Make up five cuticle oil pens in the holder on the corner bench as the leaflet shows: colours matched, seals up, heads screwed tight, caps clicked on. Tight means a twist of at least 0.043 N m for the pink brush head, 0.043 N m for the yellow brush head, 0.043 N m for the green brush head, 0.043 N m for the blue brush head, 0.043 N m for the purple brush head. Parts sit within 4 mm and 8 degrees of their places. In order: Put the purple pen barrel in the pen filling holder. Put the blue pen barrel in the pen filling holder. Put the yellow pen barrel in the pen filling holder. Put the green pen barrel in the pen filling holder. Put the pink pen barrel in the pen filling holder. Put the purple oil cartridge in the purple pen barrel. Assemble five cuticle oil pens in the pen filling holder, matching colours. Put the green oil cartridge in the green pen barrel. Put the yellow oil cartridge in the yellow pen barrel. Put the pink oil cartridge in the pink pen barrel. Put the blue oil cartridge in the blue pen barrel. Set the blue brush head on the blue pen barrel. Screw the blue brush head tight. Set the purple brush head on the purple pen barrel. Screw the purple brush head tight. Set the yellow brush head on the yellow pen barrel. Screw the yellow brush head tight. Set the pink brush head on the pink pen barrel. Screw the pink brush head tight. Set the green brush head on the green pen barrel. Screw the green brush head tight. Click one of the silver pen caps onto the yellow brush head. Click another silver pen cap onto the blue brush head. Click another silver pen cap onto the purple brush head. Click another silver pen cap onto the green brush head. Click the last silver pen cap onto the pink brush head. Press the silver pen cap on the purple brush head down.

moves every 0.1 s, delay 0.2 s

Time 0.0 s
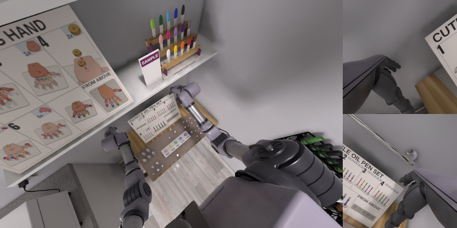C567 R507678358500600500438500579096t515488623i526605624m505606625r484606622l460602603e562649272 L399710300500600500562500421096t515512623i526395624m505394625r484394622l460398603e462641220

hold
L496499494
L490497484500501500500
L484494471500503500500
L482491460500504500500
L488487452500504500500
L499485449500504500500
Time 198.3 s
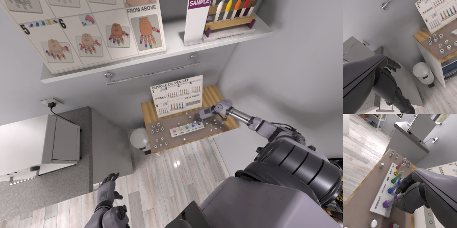C567 R561710326502600499400502498010t515534624i522560624m505559624r488543555l472541551e623624272 L428684219500600500541500409096t515512623i526395624m505394625r484394622l460398603e492645139

R498501499501546501500
R499500499501545501500
R499501499501548500500
R499501500501551500500
R498501499501554500500
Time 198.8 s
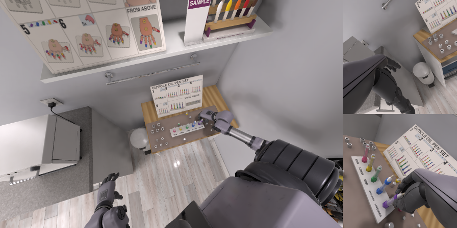C567 R561710326500600499432501574010t515534624i522561624m505559624r488543555l472541551e624629251 L428684219500600500541500409096t515512623i526395624m505394625r484394622l460398603e492645139

R499501500501557499500
R499501501501560499500
R499501500501561499500
R499501500500563499500
R499501500500563499500
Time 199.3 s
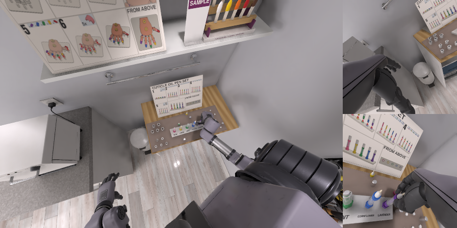C567 R561710326499600500528501596010t515534624i522561624m505559624r488543555l472541551e601645235 L428684219500600500541500409096t515512623i526395624m505394625r484394622l460398603e493645140

R499501501500561499500t501508498i500496499m500497499
R500501500499555499500t500501500i500499500m500499500
R500500500499543499500t500499500i500501500m500501500
R500500499499524498500
R500501499t500500499i500501500m500501500
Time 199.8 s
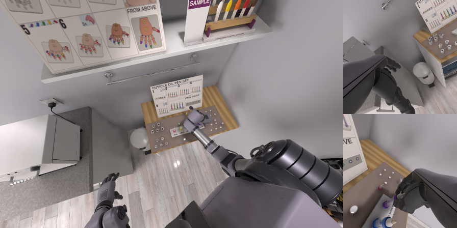C567 R561710326499600501597501523012t515533624i522561625m505559625r488543555l472541551e576653246 L428684219500600500541500409096t515512623i526395624m505394625r484394622l460398603e493645139

Rt500499500i500501500m500501500
Rt500497500i500504500m500504500
Rt501496500
R500500500500499500500
R500500500500486500500t500498500m500502500r500498504l500498504
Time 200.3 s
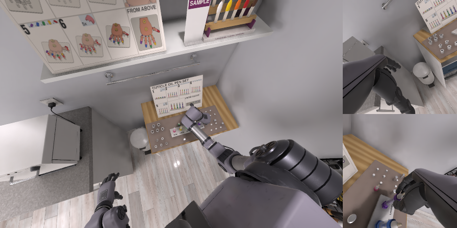C567 R561711326500600500599500510018t515530624i522564625m505562624r488543555l472541551e572654251 L428684219500600500541500409096t515512623i526395624m505394625r484394622l460398603e493645139

R500500500500467500500m500502500r500497506l500499504
R500501498500451500500i500500501m500502501r500498507l500499504
R500500498500443501500r500499506l500499504
R501499499500439501500r500499504l500499504
R501499500501437501500r500499503l500499503
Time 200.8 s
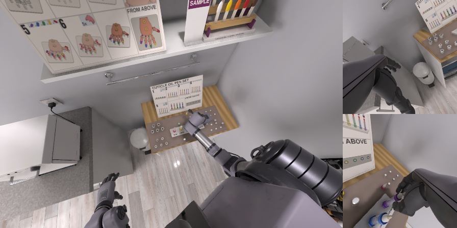C567 R560711326500600499581500558024t515528624i522566625m505566625r489541562l473539555e578653242 L428684219500600500541500409096t515512623i526395624m505394625r484394622l460398603e492645139

R500499500501437501500
R500499499501438501500r500500501
R500499500501440501500
R501499500500444501500
R500498500500448501500
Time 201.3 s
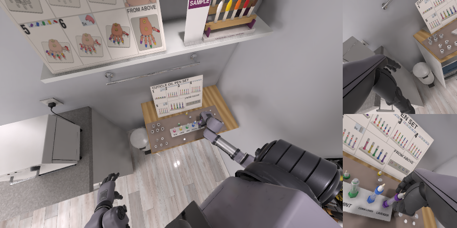C567 R560711325501600500482501598024t515527624i522566626m505566625r489540566l473538559e606642236 L428684219500600500541500409096t515512623i526395624m505394625r484394622l460398603e492645139

R500498501500451502500
R501499501499453501500
R501499501499455501500
R500499500499454501500
R500498500499453501500
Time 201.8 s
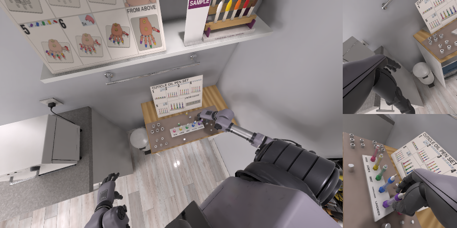C567 R561711326501600500412501547024t515527624i522566626m505566625r489540566l473538559e625627255 L428684219500600500541500409096t515512623i526395624m505394625r484394622l460398603e492645139

R499498501499448500500
R499498501499442500500
R499498501498438501500i500501500
R499499500498439500500t500501500i500497500m500498500
R499499500499443500500t500504500i499494500m500495500
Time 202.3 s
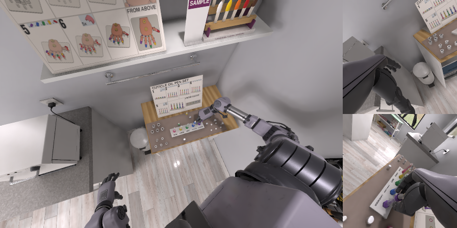C567 R561711326501600501410501456024t515527624i522566626m505566625r489540566l473538559e619627274 L428684219500600500541500409096t515512623i526395624m505394625r484394622l460398603e493645140

R499499500499451499500m500495500
R500499500499471499500t500504501i499494500m500494500
R499499500499488499500t500504501i499494500m500494500
Rt500499500i499494500m500494500
Rt500504499i500497499m500498499
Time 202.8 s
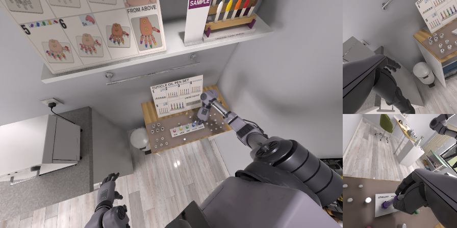C566 R560710328499600500468500405014t515531625i522559626m505560626r489540566l473538559e595639282 L427684222500600500541500409096t515512623i526395624m505394625r484394622l460398603e491645142

Rt501512497i500496498m500497498r500500498l500500499
Rt502519494i500495497m500495496r500500497l500500497
R500500500500501499500t502519494i499493497m500493496r500500497
R500500500500503500500t501514495r500500497
R500500500500512500500t501510497i500494498m500493497r500500497l500500498
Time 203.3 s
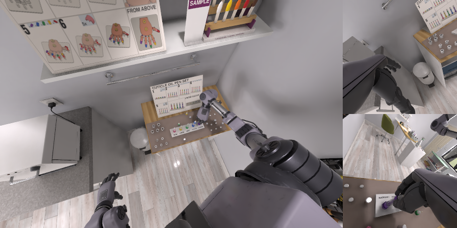C567 R561710326500600500469500405010t515533624i521557625m505559626r489540564l473538557e595640280 L428684219500600500541500409096t515512623i526395624m505394625r484394622l460398603e492645139

R501500500500528500500r500500497l500500498
R501500500500543500500t501512496r500500497l500500498
R501500499500554500500t501514496i499493498m500492497r500501497l500501498
R500500499500561501500t501515495l500501498
R500500499501561501500t501516495i499492497m500491496r500501498l500501498
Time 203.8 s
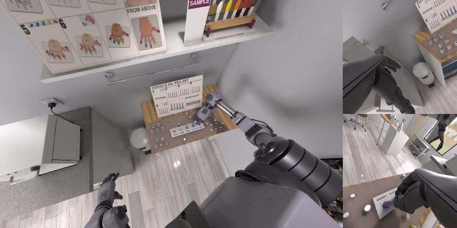C567 R561711326501600500429501429010t515533624i521557625m505559625r489540559l473538554e605635279 L428684219500600500541500409096t515512623i526395624m505394625r484394622l460398603e492645139

R500500499501559501500r500501498l500501498
R500501499501552502500
R499501499501547502500
R499500499501546501500t502516495r500502499
R499500499501546500500
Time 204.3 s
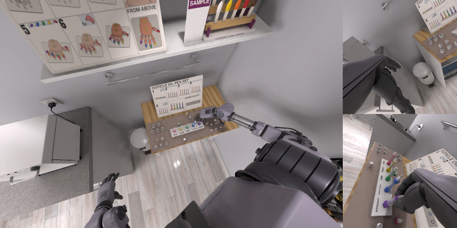C567 R561711326501600499403501524010t514533624i521556625m505559625r488542556l472540551e626623267 L428684219500600500541500409096t515512623i526395624m505394625r484394622l460398603e492645139

R498500499501546500500
R498500499502549500500
R499501500502553500500
R499501500501556499500
R499500500501560499500
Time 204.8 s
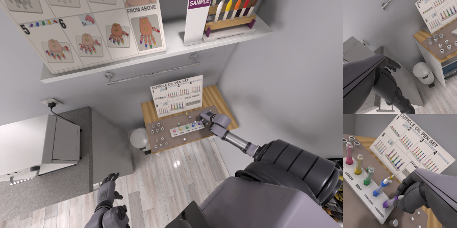C567 R561711326500600499455501589010t514533624i521556625m505559625r488543555l472540551e619634244 L428684219500600500541500409096t515512623i526395624m505394625r484394622l460398603e492645139

R499500500501561499500
R499501500500562499500
R500501501500562499500
R500500501500562499500t502515495i500494498m500492497l500501500
R499500500499557499500t501507498i500498499m500497499
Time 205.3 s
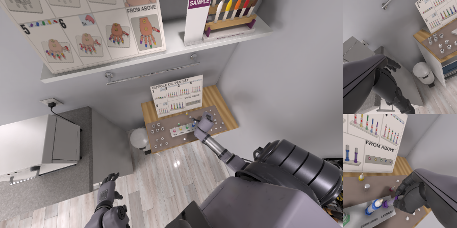C567 R561711326499600500558501581010t514533624i521556625m505559625r488543555l472540551e592649235 L428684219500600500541500409096t515512623i526395624m505394625r484394622l460398603e493645140

R499500500499551499500t500499500i500501500m500501500l500499500
R500500499499535498500l500499500
R500500499499515498500t500499500
Ri500501500m500501500
Rt500499500i500502500m500502500
